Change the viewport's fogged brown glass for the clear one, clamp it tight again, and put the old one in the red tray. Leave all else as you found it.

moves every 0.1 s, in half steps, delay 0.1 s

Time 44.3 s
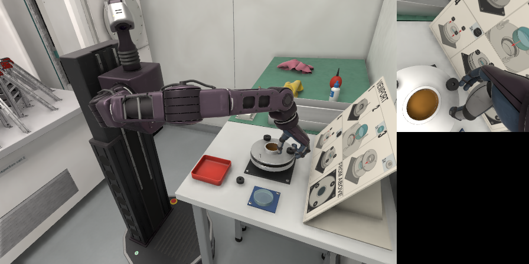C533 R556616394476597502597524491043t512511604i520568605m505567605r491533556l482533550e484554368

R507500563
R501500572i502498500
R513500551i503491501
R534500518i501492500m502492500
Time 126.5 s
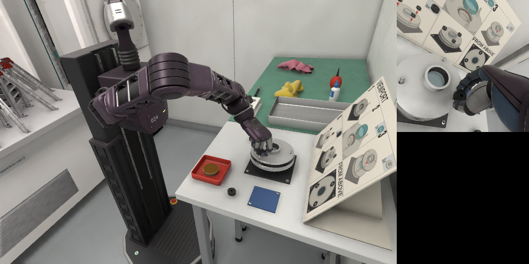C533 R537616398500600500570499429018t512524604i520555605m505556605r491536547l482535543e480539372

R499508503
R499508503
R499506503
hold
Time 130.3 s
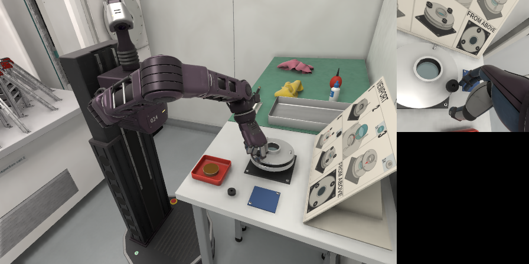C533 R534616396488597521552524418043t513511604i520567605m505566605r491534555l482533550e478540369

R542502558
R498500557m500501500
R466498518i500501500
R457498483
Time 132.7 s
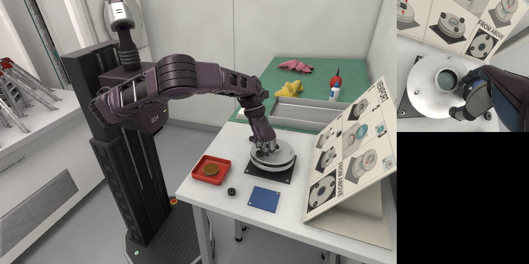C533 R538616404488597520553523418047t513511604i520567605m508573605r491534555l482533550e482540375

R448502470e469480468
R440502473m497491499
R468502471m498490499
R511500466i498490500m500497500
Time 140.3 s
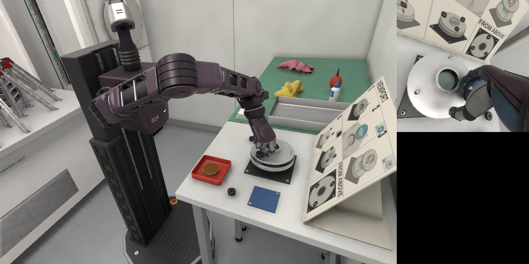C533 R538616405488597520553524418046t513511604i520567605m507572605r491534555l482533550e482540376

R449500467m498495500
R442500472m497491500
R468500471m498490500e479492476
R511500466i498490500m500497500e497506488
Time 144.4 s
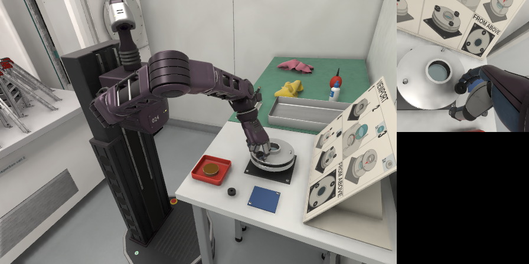C533 R531617399488597520553523419048t513511604i522576605m506569605r491534555l482533550e477537370

R524502472497492499500t500507500i499498500m499501500
R519504489495484496500t501516498i499495499m500497499r500500498l501500498
R509500506492474491500t500501500i500495500m500497500r501500500l500500501
R504500509490468490500i500495500
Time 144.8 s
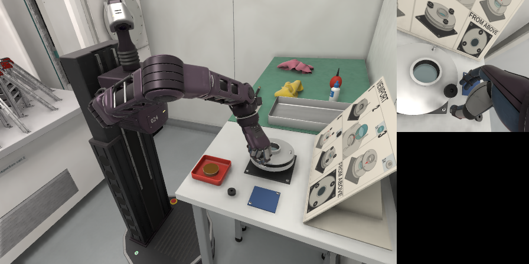C533 R534617395488598518559521422034t513520604i520568605m505566604r491534555l482533549e477538369

R504500509489464488500t499492501r500500501l500500501
R507502510492462488500m500501501
R507502510491462487500
R505502511489462488500
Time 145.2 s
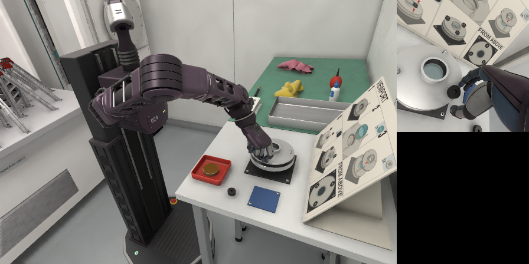C533 R535618396492599509577512437039t513514604i520565605m505566605r492534555l482533550e475538367

R505502511489464488500
R507502510490468490500e494514480
R504502507494474492500e494520477
R503502505496482493500
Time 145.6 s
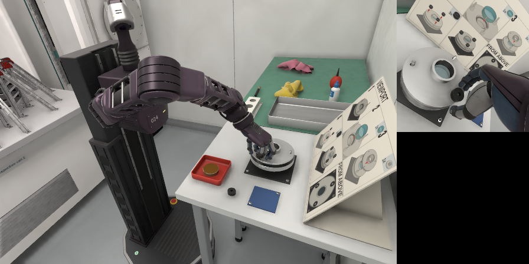C533 R537618397498600501590502456040t513513604i520565605m505566605r492534555l482533550e475540364

R501500504498490497500
hold
hold
Rt500506500i500494500m500494500
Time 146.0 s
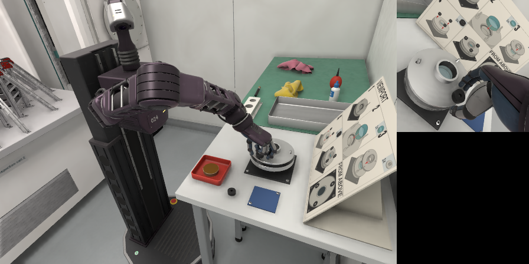C533 R537618397500600500592500462040t513513604i520565605m505566605r492534555l482533550e474541364

Rt500512500i500488500m500488500
Rt500512500i500488500m500488500
Rt500505499i500498499m500498499
Rt501511497i499496499m500496498r500500498l500500498
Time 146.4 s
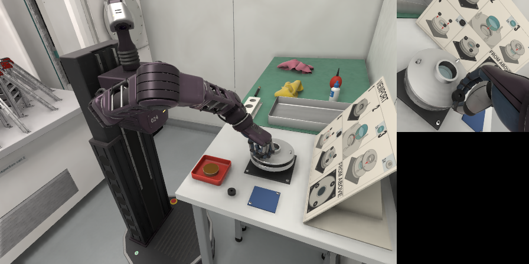C533 R537618397500600500592500462021t513522605i520556606m505556606r492534555l482533550e474541364

Rt502519494i499492497m500493496
Rt502519494i499490498m500492497r500500497l501500498
Rt502519494i499490497m500492497l501500498
Rt501513496i499493498m500495499r500500498
Rr500500498l500500498
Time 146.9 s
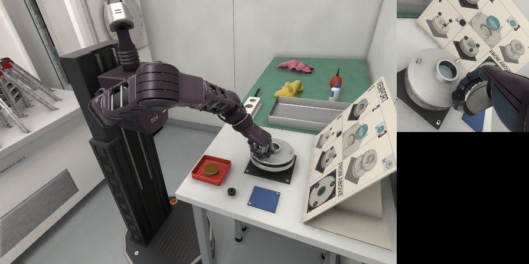C533 R537618397500600500592500462018t513524604i520555605m505554605r492534551l482533546e474541364

Rr500500498l500500498
Rr500500498
hold
Rr500501498l500501498
R499500503500508500500
R499500503500522500500
R499500503500534500500
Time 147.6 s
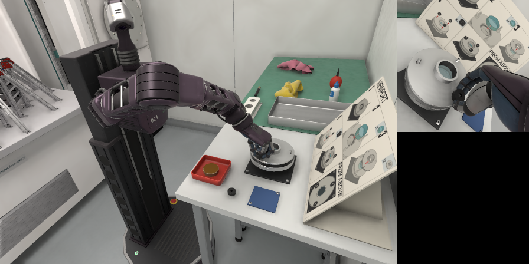C533 R537618397500600500591500459018t513524604i520555605m505554605r492534548l482534544e475541365

R501498502500542500500r500501499l500501499
R501498502500542500500
R501498502500542500500
R501498502498542501500t505515496i498493499m500495498r499501499
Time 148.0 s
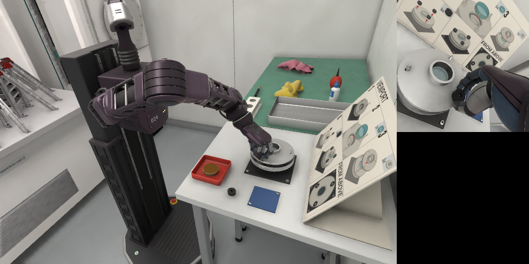C533 R537618397500600500577500437017t510524604i520555605m505554605r492535547l482535543e479541369

R502500503498544501500t506517495i498492498m500494498
R501500504500542500500t507519494i498491498m500493497e520494537
R499500503500542500500t509519493i499492497e518486544
R499498503500536500500m499493497e515484543
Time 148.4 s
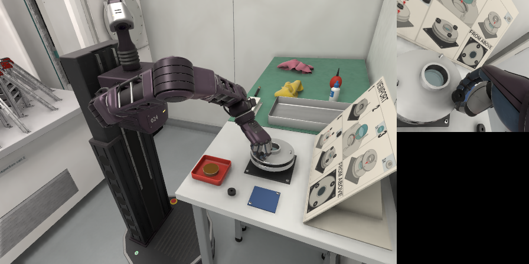C533 R537618397500600500557500418016t508525604i520554605m506553604r491536547l482535543e483540376

R501498502497528499500t511519494
R501498502500520500500e510494525
R501498502500516500500
R501498502500514500500t512519494e506494520
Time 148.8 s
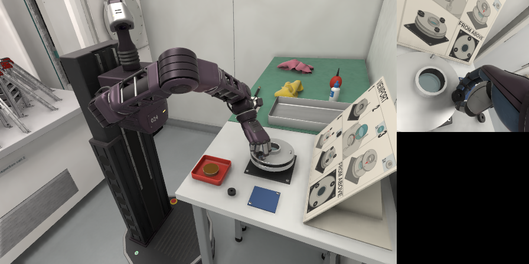C533 R537618397500600500542500409016t508525604i520554605m505553604r491536547l482535543e484538381

R501500502500514500500
R501498502500514500500t513519494i498491498e505496518
R499500503500496500500e498502494
Rt514519493
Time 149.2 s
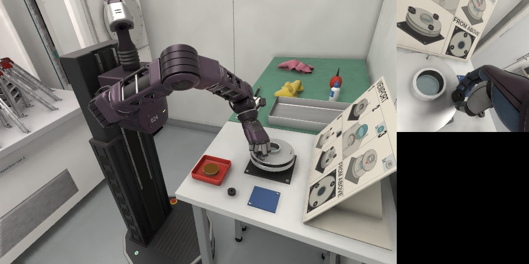C533 R537618397500600500535500406016t508525604i521554605m505553604r491536547l482535543e485538383

R501500502
hold
Rt513519493i497490496
Rt507510497i498495498m500496498
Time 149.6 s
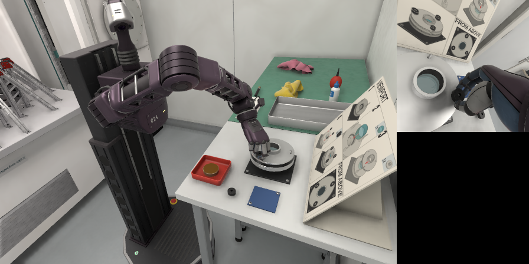C533 R536618397500600500538500408016t510525604i520555605m505553604r491536547l482535543e485538382

Rt500499500i501500500m500499500
Rt500498500i501502500m500502500
Rt501496500i501504500m500504500
Rt502492500i499508500m500509500r500500501l500500501
Rt504492500i499506500m500509500r501497503l501497503
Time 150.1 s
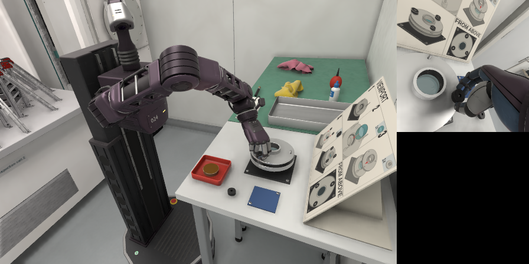C533 R537618397500600500538500408025t509520604i521559605m505557604r491536547l482535543e485538382

Rt503495500m500505500r500498505l500499503
Rm500501500r500499503l501498505
R496486501500496500500t501498501i500502501m500502501r500500502
R493462497500492500500r500501503l500499503
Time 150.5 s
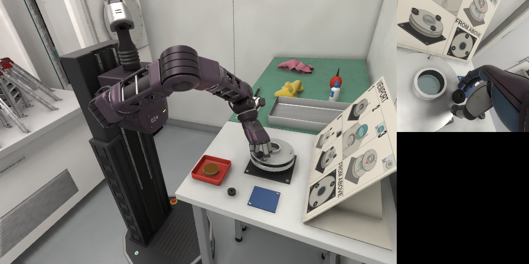C533 R537618397500600500538500408034t512515604i520562605m505563604r491534551l482533547e484538381

R486454490500482500500i500502500
R479468483500470500500r500501503l500500501
R473486477500462500500r500500502l501500501
R472496476500458500500
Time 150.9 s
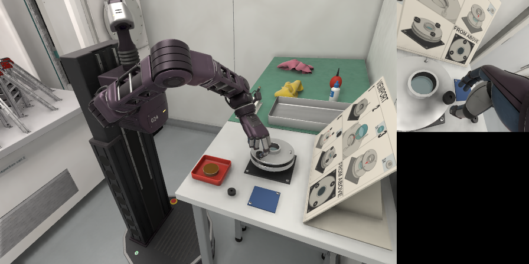C533 R534612395500600500551500414038t512513605i520565605m505565605r492535554l482533549e478533375

R470500474500458500500r500499501
R472500476500458500500
R472498476500458500500
R472500476500458500500e448522431
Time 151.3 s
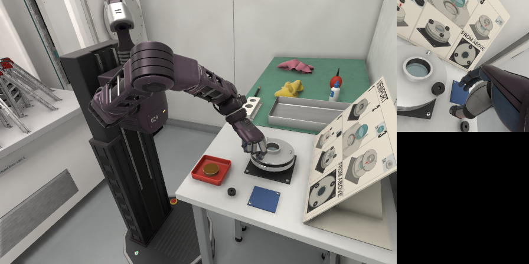C533 R528612389500600500575500434039t512513605i520565605m505565605r492534556l482533550e469532365

R472500476500458500500e443540420
R470500474500458500500e439542425
R470500474500458500500e437536436
R470500477500458500500e435538443
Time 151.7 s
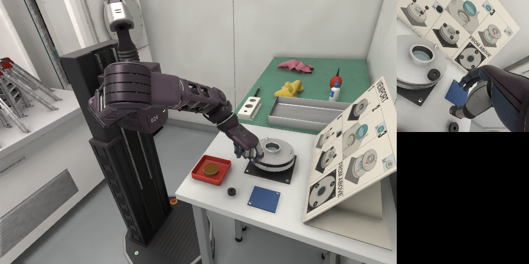C533 R522612384500600500591500458039t512513605i520565605m505565605r492534556l482533550e457539351

R473500477500458500500e435534450
R473500475500458500500e431538452
R472500476500458500500e433538458
R472502476500458500500e435538465
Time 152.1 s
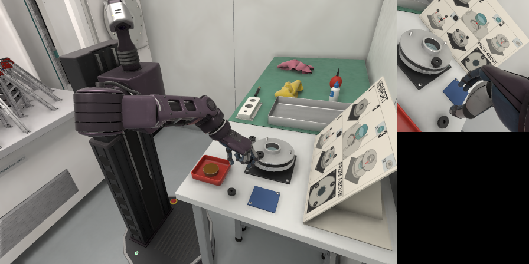C533 R518612380500600500598500481039t512513605i520565605m505565605r492534556l482533550e445546342

R472512476500460500500e441544470
R474530476500462500500e448548473
R479550483500470500500
R489560491498482501500
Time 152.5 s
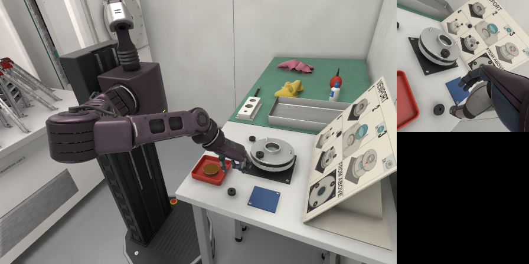C533 R513616375501600500600499507039t512513605i520565605m505565605r492534556l482533550e435554336

R497552499
hold
R499508503
hold
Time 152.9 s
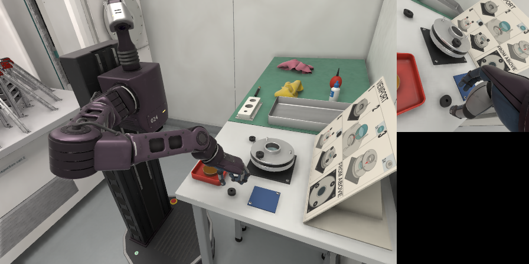C533 R512624374500600500599500512039t512513605i520565605m505565605r492534556l482533550e436558336

hold
R497524507
R496548508503500501500
R496560508
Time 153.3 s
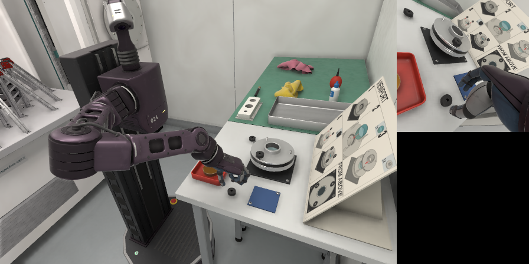C533 R511626375500600500599500512039t512513605i520565605m505565605r492534556l482533550e437560335

R498552504
R499532503
hold
R499500503
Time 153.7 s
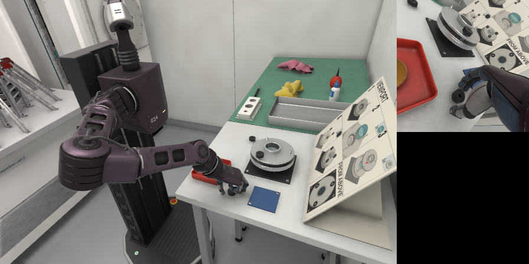C533 R511635375500600501599500512039t512513605i520565605m505565605r492534556l482533550e438565335

Rt500507500i500494500m501494500
Rt500513500i500488500m501488500
Rt500505499i500495500m500496500
Rt501508498i499496499m500496499r500500499
